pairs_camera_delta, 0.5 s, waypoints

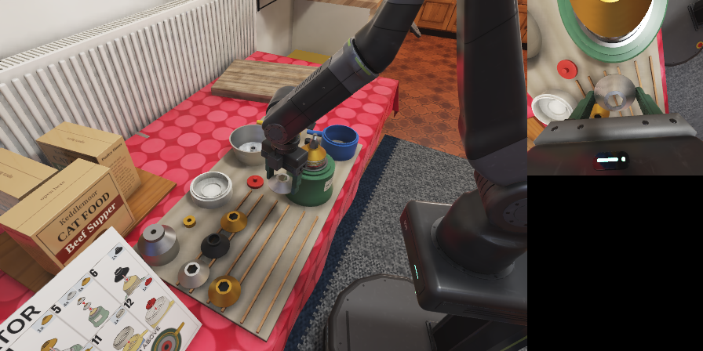R 50 16 786, 0 72 69, 75 46 -48, 74. Base. Camera 687, 0 -72 -69

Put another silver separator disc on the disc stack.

position x=+66 y=-134 z=-36 rotation rx=-0.1 ry=-2.0 rz=-2.3 grip=-10 | base forward=+0 left=+0 turn_left=+0.0
